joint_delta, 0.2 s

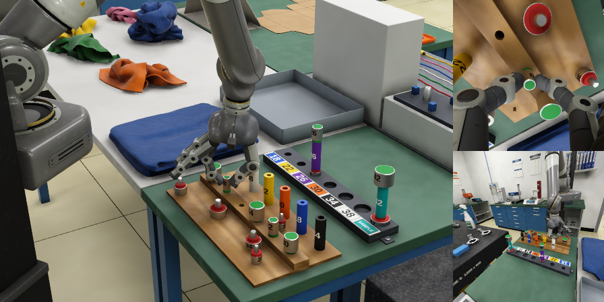R joints 41 46 13 114 -19 31 -141, 460 -211 64, -4 12 -99, -36 93 12, 11, tips 0 -17 175, 30 119 162, 0 17 177, -30 120 161. Torso joints 863. Base. Camera -796 -890 879, 78 42 -46, 47 -88 -2

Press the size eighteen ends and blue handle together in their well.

R510465512510498530489490t500537478i500492506m500447462r500492506
